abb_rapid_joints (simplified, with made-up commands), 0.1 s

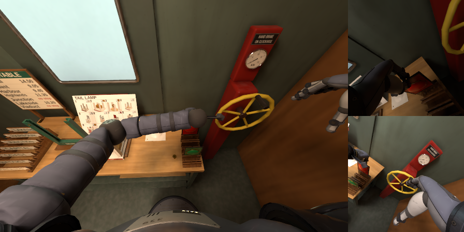R joints -20 77 70 132 93 -104 30, 331 -402 532, 0 0 -100, 100 0 0, 96, tips 15 -12 123, 21 106 124, 4 106 125, -13 107 122, -28 104 102. L joints 62 0 -83 91 20 -92 84, 517 -120 252, 9 -1 -100, -100 1 -9, 0, tips 15 -40 124, 24 -53 126, 6 -54 125, -10 -43 56, -22 -41 51. Torso joints 882. Base. Camera 128 -6 769, 65 -3 -76, -5 -100 0
T_ROB_R: MoveAbsJ [-20.2,76.5,70.2,132.2,92.9,-103.9,30.4], v10, fine, tool0;
T_ROB_R: g_MoveTo 96.0;
T_ROB_R: Set_thumb [15.0,-12.1,123.0];
T_ROB_R: Set_index [21.1,105.7,124.2];
T_ROB_R: Set_middle [4.0,106.4,125.3];
T_ROB_R: Set_ring [-12.5,106.6,121.7];
T_ROB_R: Set_little [-28.1,104.4,102.2];
T_ROB_L: MoveAbsJ [62.5,0.3,-83.2,91.0,20.3,-92.4,83.6], v10, fine, tool0;
T_ROB_L: g_MoveTo 0.0;
T_ROB_L: Set_thumb [15.1,-39.7,124.4];
T_ROB_L: Set_index [23.7,-53.2,126.0];
T_ROB_L: Set_middle [6.2,-53.8,125.2];
T_ROB_L: Set_ring [-10.3,-43.0,55.6];
T_ROB_L: Set_little [-21.8,-41.4,50.9];
Set_torso [881.8];
Set_base [0.0,0.0,0.0];

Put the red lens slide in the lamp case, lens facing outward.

T_ROB_R: MoveAbsJ [-20.2,76.6,70.1,132.4,92.9,-103.9,30.7], v10, fine, tool0;
T_ROB_R: Set_thumb [14.9,-12.0,123.1];
T_ROB_R: Set_index [21.1,105.6,124.3];
T_ROB_L: MoveAbsJ [64.1,8.2,-81.4,101.6,23.2,-95.7,83.2], v500, fine, tool0;
T_ROB_L: Set_thumb [17.3,-58.7,117.5];
T_ROB_L: Set_index [21.3,-42.3,121.1];
T_ROB_L: Set_middle [5.5,-45.3,120.9];
T_ROB_L: Set_ring [-10.6,-43.4,55.4];
T_ROB_L: Set_little [-21.4,-41.3,50.8];
